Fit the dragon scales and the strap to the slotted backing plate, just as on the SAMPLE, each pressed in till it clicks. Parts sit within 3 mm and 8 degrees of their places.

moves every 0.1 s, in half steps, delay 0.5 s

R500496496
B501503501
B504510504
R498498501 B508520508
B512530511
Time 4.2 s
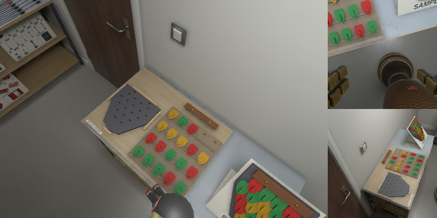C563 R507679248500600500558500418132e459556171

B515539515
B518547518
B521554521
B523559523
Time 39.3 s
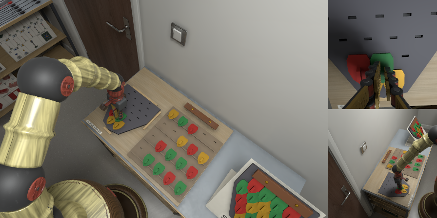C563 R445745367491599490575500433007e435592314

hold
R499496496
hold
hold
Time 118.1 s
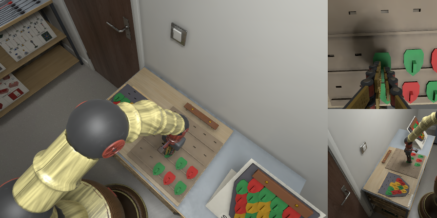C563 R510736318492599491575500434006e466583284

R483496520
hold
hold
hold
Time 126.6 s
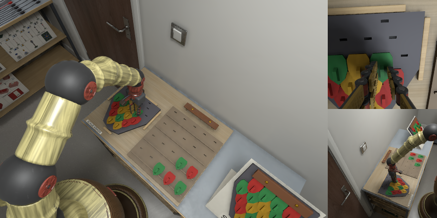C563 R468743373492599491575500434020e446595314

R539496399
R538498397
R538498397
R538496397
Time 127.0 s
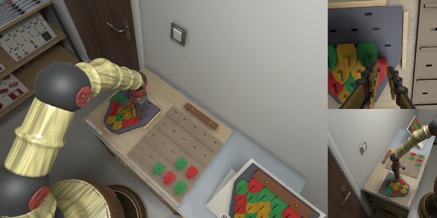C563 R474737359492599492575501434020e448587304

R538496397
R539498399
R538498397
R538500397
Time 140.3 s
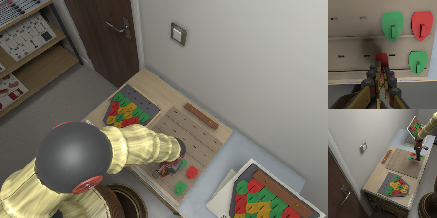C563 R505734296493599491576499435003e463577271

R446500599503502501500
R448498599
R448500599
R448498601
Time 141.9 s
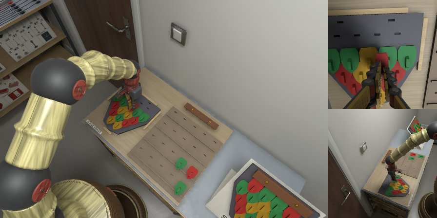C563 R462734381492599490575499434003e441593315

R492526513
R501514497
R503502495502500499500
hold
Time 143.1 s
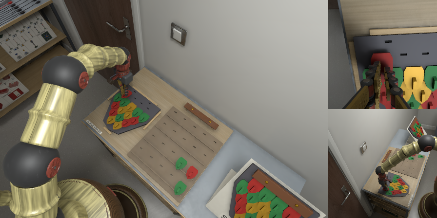C563 R451742402492599491575500434007e436606328

R501498496
R498502494
R498504494
R499506496
R499508496
R501508497498500501500
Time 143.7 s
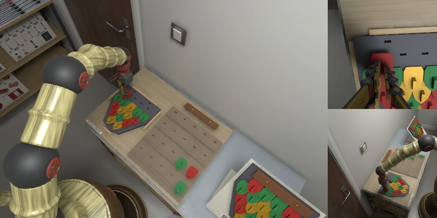C563 R451742402492599491575500434007e437606327

R501508497497500503500
R501508497497500503500
R501508496497500503500
R501514496
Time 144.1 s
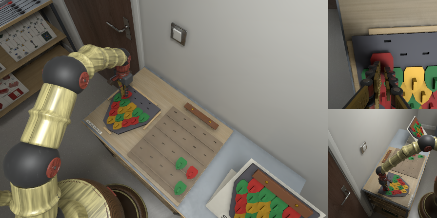C563 R451744401492599491575500434007e437607328

R500516494
R500516494
R500514494496500501500
hold
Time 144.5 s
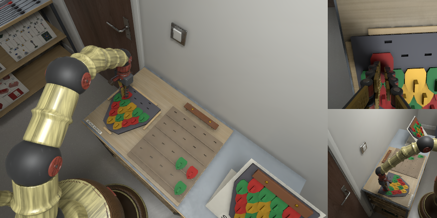C563 R451745401491599490575500434007e437609329

hold
R500506494501500497513
R500498494505500496500
R501496496
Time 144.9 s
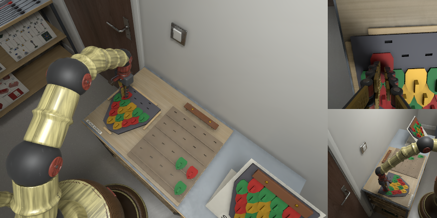C563 R451745401490599489575500434007e438610330

hold
R501496496501500497500
hold
hold
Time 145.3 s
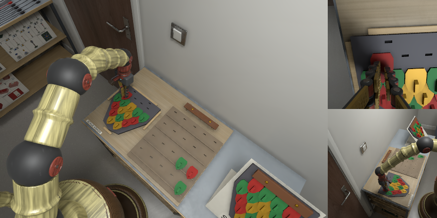C563 R451745401491599490575500434007e437609329

hold
hold
hold
R499486496
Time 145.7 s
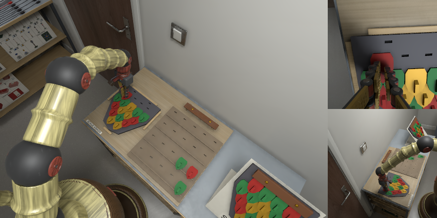C563 R451745401492599491575500434008e437609329

R502472493
R519458473
R538454448
R554466426
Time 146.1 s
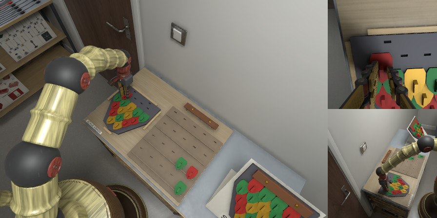C563 R451745401492599491575500434020e437608328

R563480415
R568492411
R570496410
R569496408
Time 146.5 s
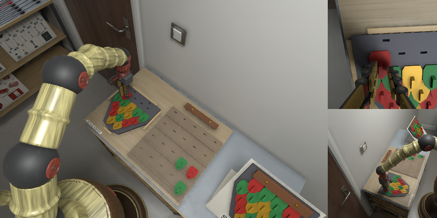C563 R453740398492599491575500434020e438602323

R567496407
R567496409
R569498408
R569496408
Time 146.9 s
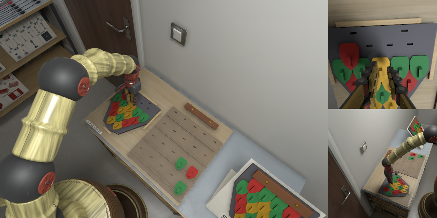C563 R468737378492599492575501434020e445594314

R569496408
R567496409
R567496409
R567496409
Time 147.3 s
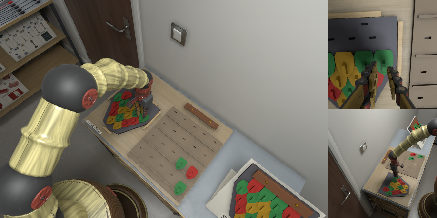C563 R483737359492599492575501434020e453589304

R569498408
R569498408
R569496408
R569498408
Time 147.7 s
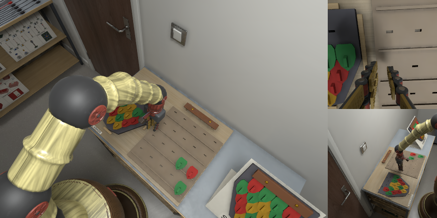C563 R497736340492599492575501434020e460586294

R568500411
R562506419
R553512430
R533520454
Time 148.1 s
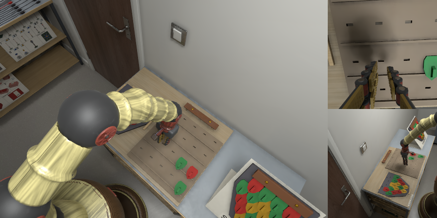C563 R509737324492599492575501434020e468585284

R516520478
R504512494
hold
hold
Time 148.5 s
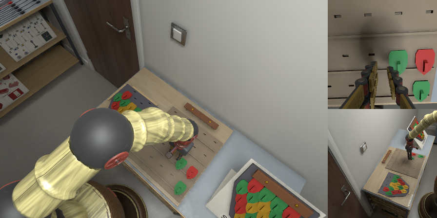C563 R524738304492599492575501434020e475586276

hold
hold
hold
R498498501
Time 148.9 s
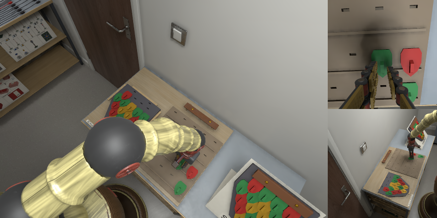C563 R527742301492599491575500434020e478588276

R496498501
hold
hold
hold
R502506499
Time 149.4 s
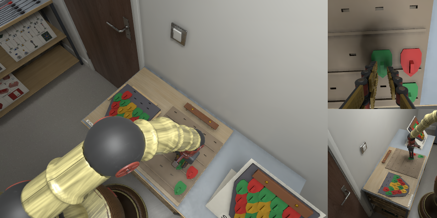C563 R526742301492599491575500434020e478588276

R503516501
R502518499
R500512500500498500480
R497506499
R497504499500500500500
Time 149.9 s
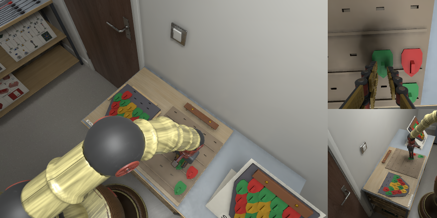C563 R526742302492599491575500434020e478589276

R497500499
hold
hold
hold
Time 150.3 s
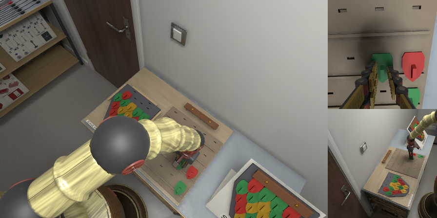C563 R527746302492599491575500434020e480591277

hold
hold
R499484498
R496468501
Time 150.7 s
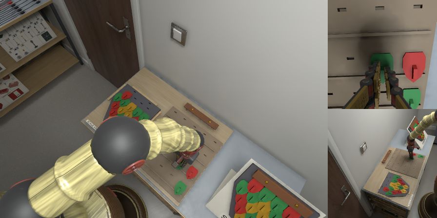C563 R527746302492599491575500434007e480591277

R488448514
R472440532
R454452561
R436474583
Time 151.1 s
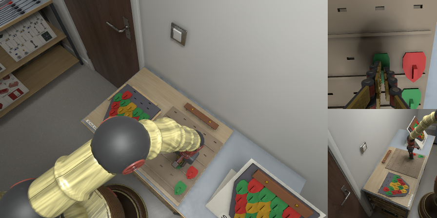C563 R527745302492599491575500434003e479591277

R429492592
R429496594
R429498592
R429498592
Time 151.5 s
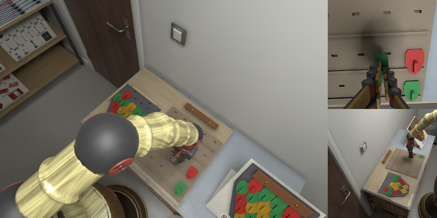C563 R522735309493599491575500434003e472584278

R428498590
R429498592
R431498592
R431498592
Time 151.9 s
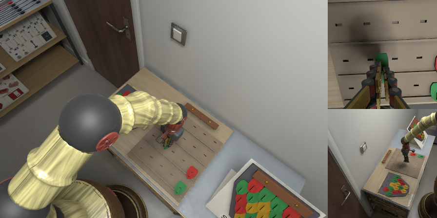C563 R508734329493599490575499434003e464585288

R431498593
R431498592
R431498592
R431496592
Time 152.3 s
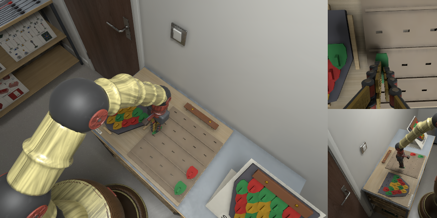C563 R493734348493599490575499434003e457587298

R431500592
R433502591
R438514583503502501500
R449524569
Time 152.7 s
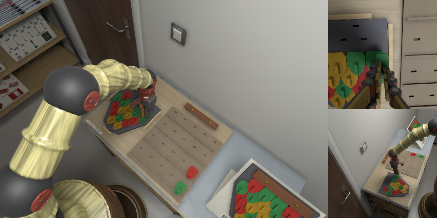C563 R478734368493599490575499434003e450591308

R469530540
R488528514
R501516497
R503504495502500499500
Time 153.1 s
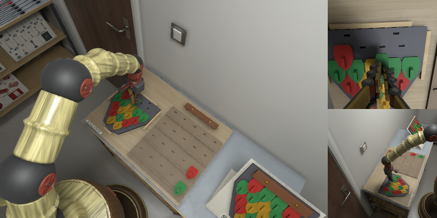C563 R464736388492599490575499434003e443598319

hold
hold
hold
hold
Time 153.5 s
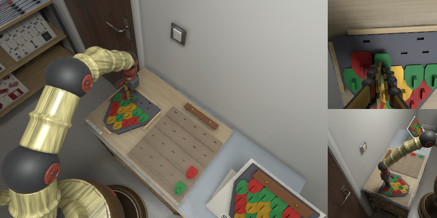C563 R460742393492599491575500433004e441603323

R503496495
hold
hold
R501496496
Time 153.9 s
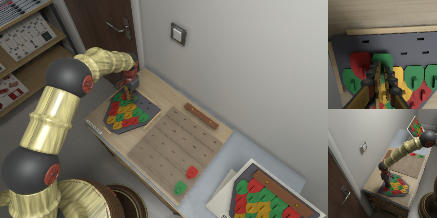C563 R460742393492599491575500434006e441603323

hold
hold
R501498497
R501502497
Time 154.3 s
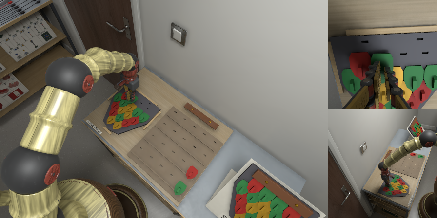C563 R460742393492599491575500434007e441603323

R501506497
R499508498
R499508498
R499506498499500503500
R501508497497500503500
R501508497497500503500
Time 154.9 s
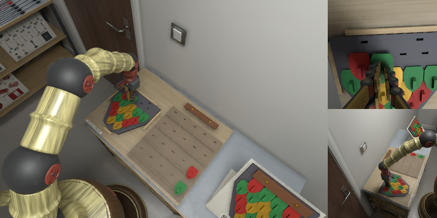C563 R461743393492599491575500434007e442604323

R501510496497500503500
R500514494
R500516494496500501500
hold
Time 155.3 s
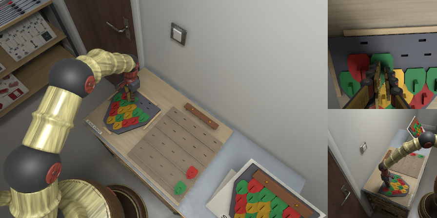C563 R461745393491599490575500434007e442606325

hold
R501504496501500497513
R501496496504500494500
hold
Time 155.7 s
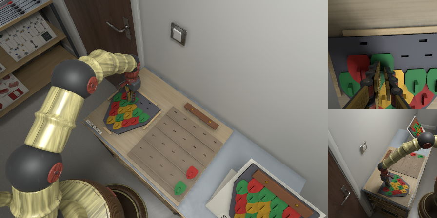C563 R461745393490599489575500434007e443607326

R501494496
hold
R499496496
hold
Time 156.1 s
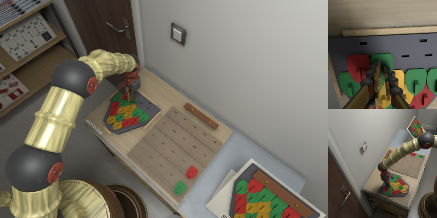C563 R461745393492599490575500434009e442606325

hold
R499484496
R501472491
R514458472
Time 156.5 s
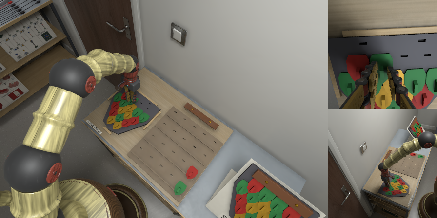C563 R461745393492599491575500433020e442605324

R528456445
R543466419
R549480404
R552494399
R552496401
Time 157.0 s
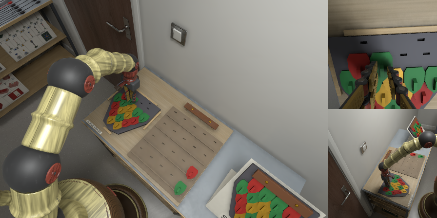C563 R461742392492599491575500434020e442602322

R554498399
R554496399
R553498397
R552496399
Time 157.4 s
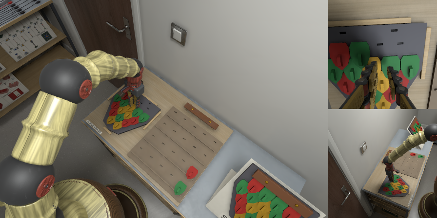C563 R470736375492599492575500433020e446592311

R552496399
R552496399
R554498399
R554498399
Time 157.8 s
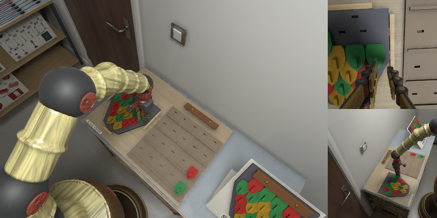C563 R481737355492599492575500433020e452587300

R554496399
R552496401
R552496399
R554498399
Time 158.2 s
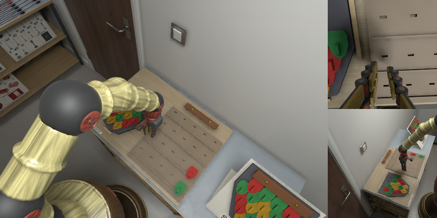C563 R492736334492599492575501433020e458583289

R554498399
R554498401
R554498401
R552500401
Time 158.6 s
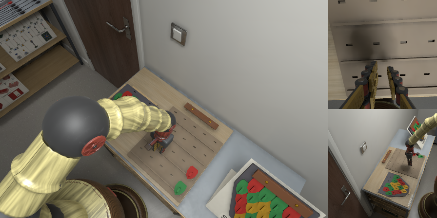C563 R502736313492599492575501433020e463581278

R547506409
R540512422
R528518451
R514520479
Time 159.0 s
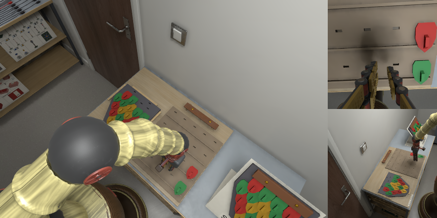C563 R513737292492599492575501433020e469580268

R503514495
R498502501
Re512500505
R497496499500500500500
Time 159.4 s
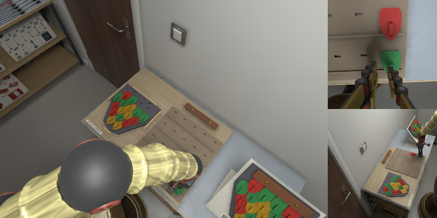C563 R523739274492599492575501433020e475582260

hold
hold
hold
hold
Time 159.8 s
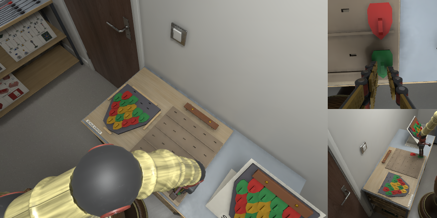C563 R524741273492599491575500433020e477583261

R496496501
R494496502
hold
R496498501
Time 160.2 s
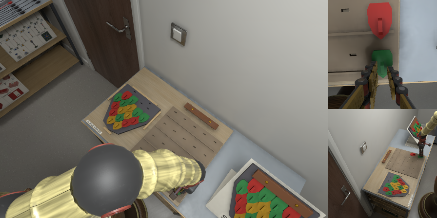C563 R524742272492599491575500433020e477583261

hold
hold
R502506499
R504514499500502500500
R501518497
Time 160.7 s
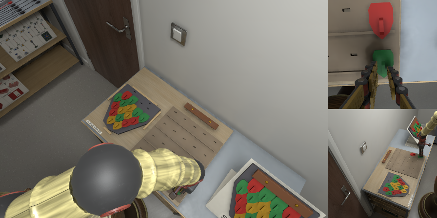C563 R523742273492599491575500433020e477583261

R500512500502500499480
R498508501
R497502499499500498500
hold
hold
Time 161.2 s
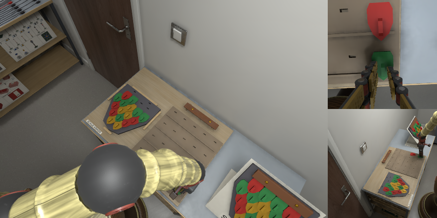C563 R524745273492599491574500433020e479585261

hold
hold
hold
hold
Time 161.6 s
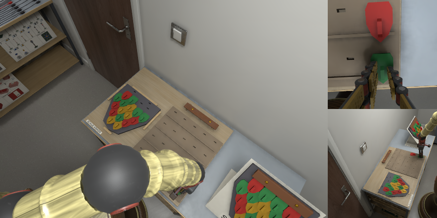C563 R524746273492599491574500433017e480586261

R498484501
R497468503
R489448518
R478440536
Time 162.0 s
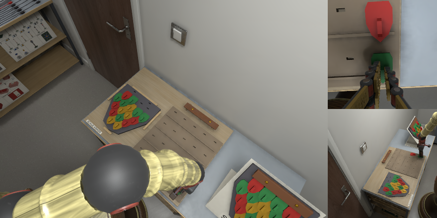C563 R524746273492599491574500433007e480586262

R464452566
R453474591
R447492603
R446496606
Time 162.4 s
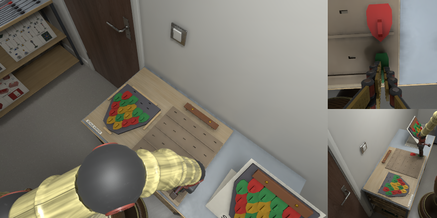C563 R523739275493599491574499433004e476583261

R445498604
R447498603
R446498601
R445498604
